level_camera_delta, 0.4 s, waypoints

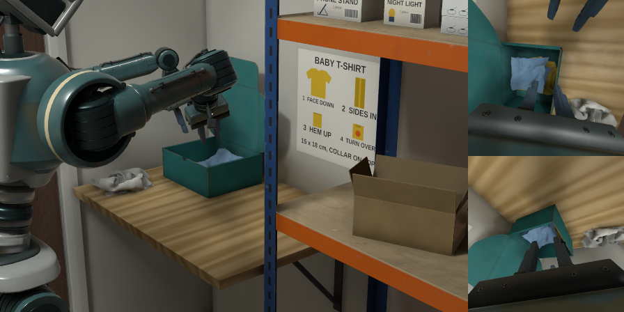R -72 557 1860, 5 87 50, -90 25 -35, 31. L -132 556 1965, 30 95 4, -82 28 -49, 30. Base. Camera 754, 0 31 95, 100 1 0

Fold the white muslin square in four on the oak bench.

R500500500500500500500 L500500500500500500500 B395530440
